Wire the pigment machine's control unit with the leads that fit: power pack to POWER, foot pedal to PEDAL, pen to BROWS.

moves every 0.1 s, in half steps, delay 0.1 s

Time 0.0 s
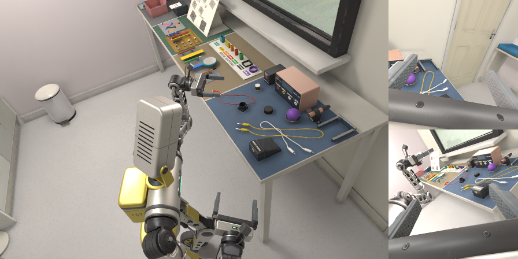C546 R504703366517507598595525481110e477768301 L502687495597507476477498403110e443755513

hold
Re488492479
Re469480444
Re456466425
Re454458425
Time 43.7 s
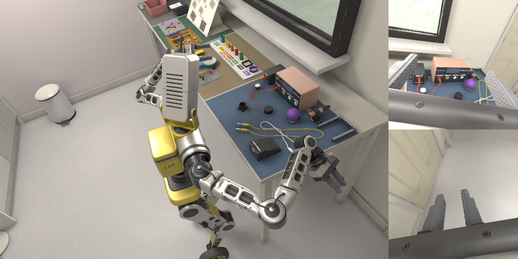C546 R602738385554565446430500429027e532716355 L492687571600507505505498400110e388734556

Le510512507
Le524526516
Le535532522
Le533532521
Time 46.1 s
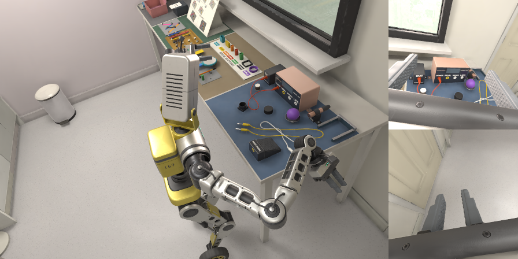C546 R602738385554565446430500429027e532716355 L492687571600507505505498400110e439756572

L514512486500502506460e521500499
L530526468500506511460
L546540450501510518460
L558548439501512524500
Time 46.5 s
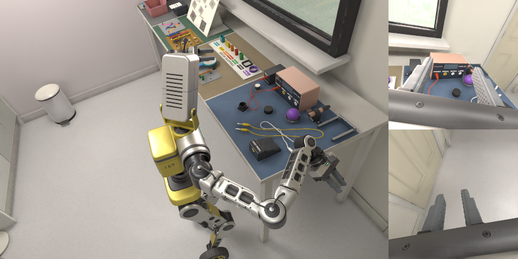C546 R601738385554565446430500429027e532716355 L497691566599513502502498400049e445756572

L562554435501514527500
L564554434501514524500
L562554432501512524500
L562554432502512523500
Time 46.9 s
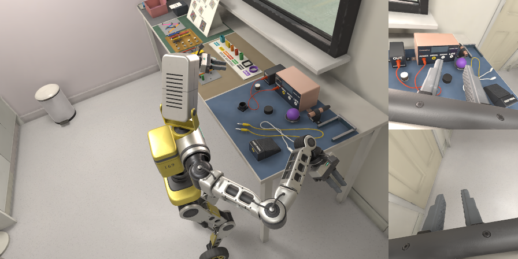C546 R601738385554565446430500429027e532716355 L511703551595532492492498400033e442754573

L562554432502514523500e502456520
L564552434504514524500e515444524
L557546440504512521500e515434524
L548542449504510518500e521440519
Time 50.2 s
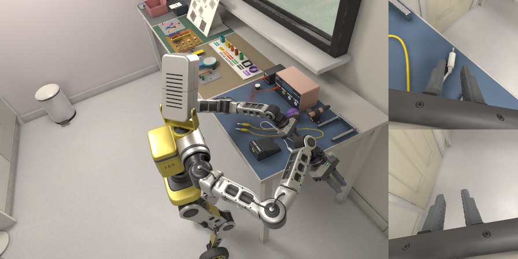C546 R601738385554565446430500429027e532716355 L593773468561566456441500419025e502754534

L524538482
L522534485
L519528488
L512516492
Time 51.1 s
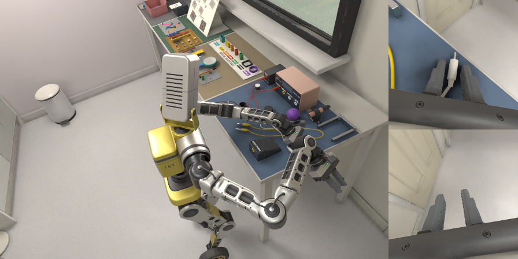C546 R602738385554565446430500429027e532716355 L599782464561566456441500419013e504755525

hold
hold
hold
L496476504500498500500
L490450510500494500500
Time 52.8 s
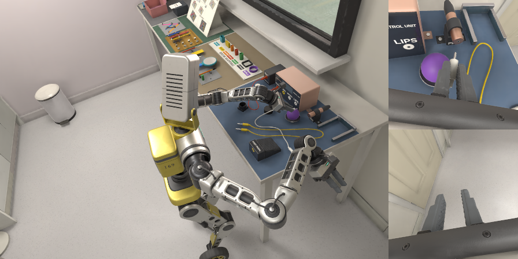C546 R602738385554565446430500429027e532716355 L589758519575566502504499400011e492752551

L483516610501468501500
L482520606500470500500
L490528585500470500500
L499536559500472500500
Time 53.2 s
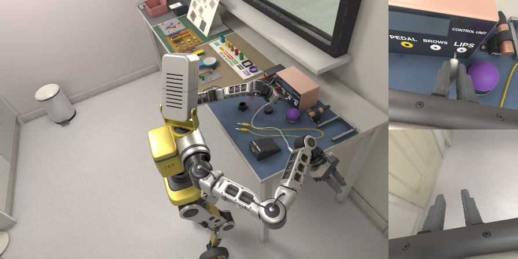C546 R601738385554565446430500429027e532716355 L585762543572566520528499404011e485752558

L506542533501482501500
L510542513501492499500
L507528502
L503512500500500500500
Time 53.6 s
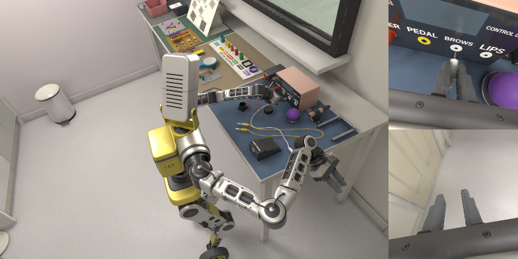C546 R602738385554565446430500429027e532716355 L586771549569566529539500408011e483755557

hold
hold
hold
L506498500
L508498503
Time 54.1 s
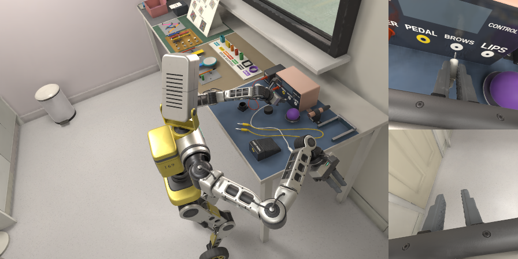C546 R602738385554565446430500429027e532716355 L586772549569566529539500408011e483756557

L508500503
L507500502
L506500500
L504500502
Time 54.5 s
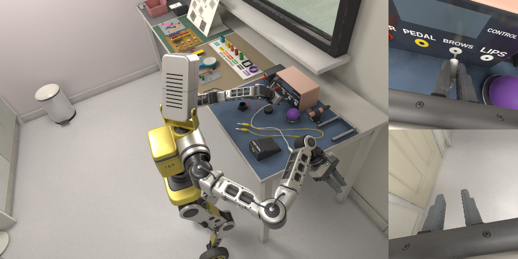C546 R602738385554565446430500429027e532716355 L588771549569566529539500408011e484755556

L506500503
L506500503
L504500502
hold
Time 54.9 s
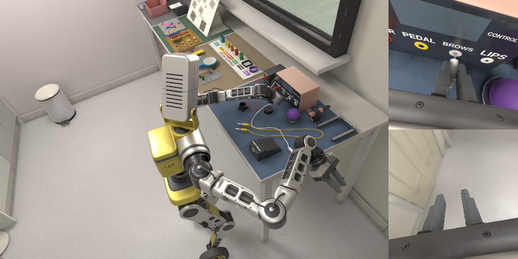C546 R601738385554565446430500429027e532716355 L589771550569566529539500408011e485755556

hold
L508500503
L517500506
L521502508
L525502509e514486497
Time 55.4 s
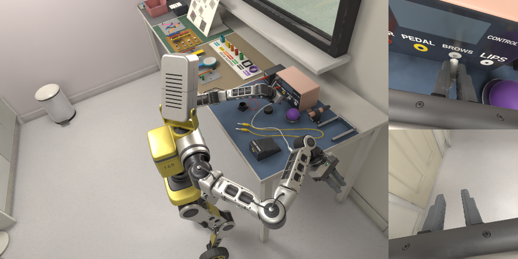C546 R601738385554565446430500429027e532716355 L590771551569567529539500408011e486754555

L525502509e514482500
L531502512e514482500
L529502513
L522502509
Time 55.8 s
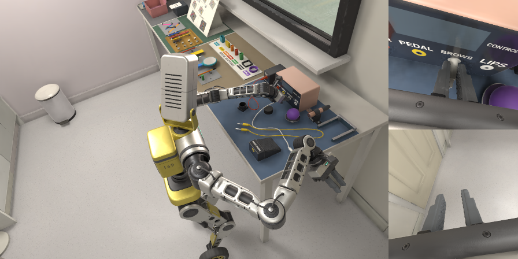C546 R601738385555565446430500429027e532716355 L592771551568568529539500408011e488751556

hold
hold
L513502505
L504502502
L501502499
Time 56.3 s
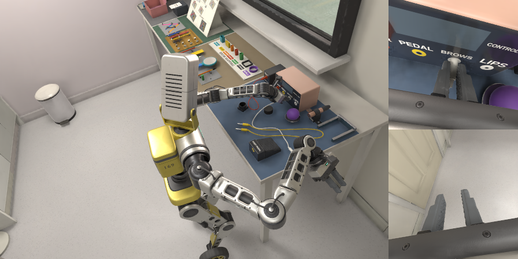C546 R601738385554565446430500429027e532716355 L592771551568567529539500408011e488751556

L499502499
hold
hold
L497500497500500500514
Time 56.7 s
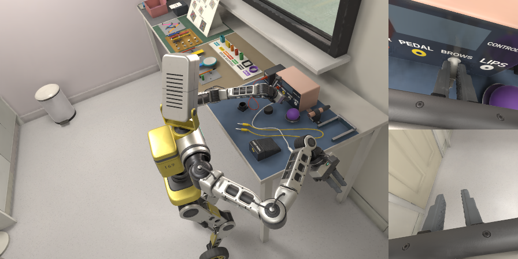C546 R602738385554565446430500429027e532716355 L592771551569566529539500408011e487752557

hold
L497500497
hold
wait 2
L494482497500504500509
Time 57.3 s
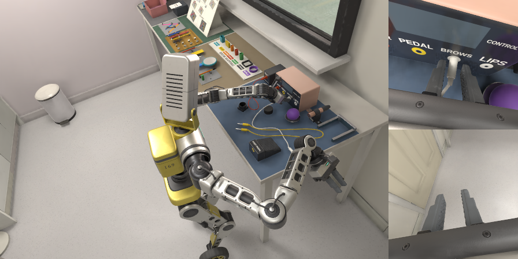C546 R602738385554565446430500429027e532716355 L592771551569566529539500408025e487752557

L489466494500508503500
L490464493500520503500
L493474490499530501500
L493482490499536501500
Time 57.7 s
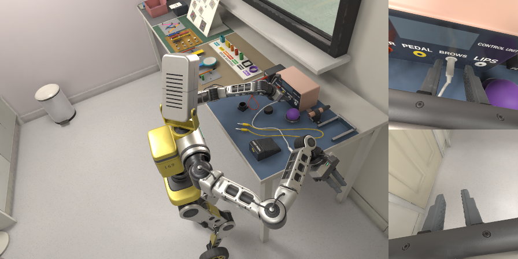C546 R602738385554565446430500429027e532716355 L590766550571567523531500405034e486750559

L493484490500536503500
L493488490498536504500
L492492488498536504500
L490492487500536503500
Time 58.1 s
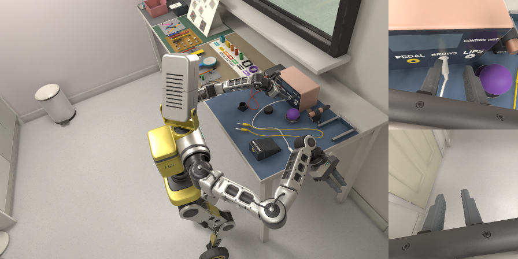C546 R601738385554565446430500429027e532716355 L588762547573568503505500400034e482747564

L486494486500536503500
L485496484501536504500
L482496481503538503500
L481498480501538501500
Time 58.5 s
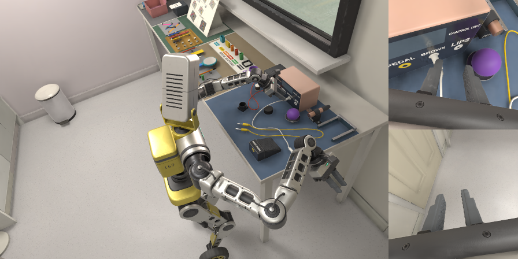C546 R601738385554565446430500429027e532716355 L586761544569570483477500403034e480745566

L478500480500536503500
L475500477501536504500
L472500477503536503500
L472502477503536503500
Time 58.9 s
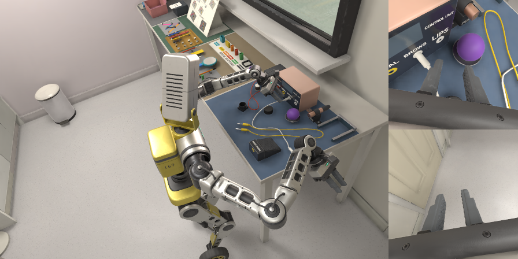C546 R602738385554565446430500429027e532716355 L581761539560572465450500413034e479744567

L472502477501536504500
L475502477503536503500
L476502478501536501500
L476502481501536501500
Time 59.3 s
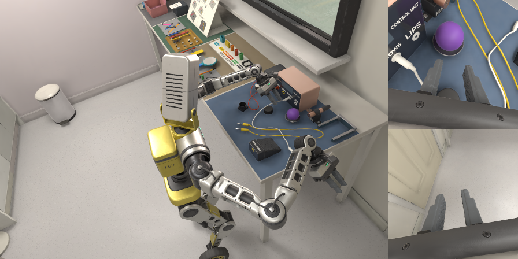C546 R602738385554565446430500429027e532716355 L575761534547574452429500430034e480743566

L476502484503536503500
L476504481503536503500
L476502481503536503500
L476502484504536502500
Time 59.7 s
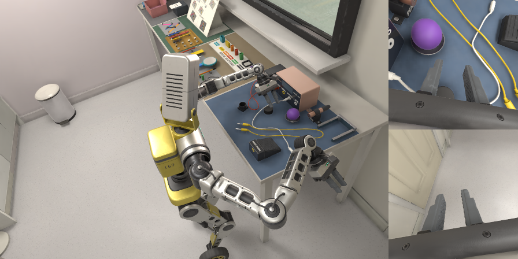C546 R602738385554565446430500429027e532716355 L569761530531575442412500453034e483742565

L476502484503536500500
L476502484503536500500
L475504485504536502500
L475502485504536502500
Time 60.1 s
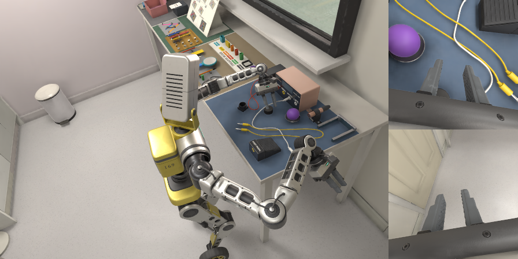C546 R602738385554565446430500429027e532716355 L565762527516577438403500475034e487740563

L475502485503536500500
L475502485503536500500
L476502487503536500500
L478502485503536500500e516478493
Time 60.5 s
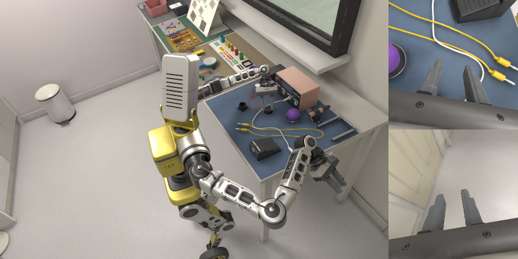C546 R602738385554565446430500429027e532716355 L558762523496579438400500507034e491739560

L476502487503536500500e513470499
L476500490503534500500e511468500
L476502487504536499500e511468497
L476502487504536499500e509468497
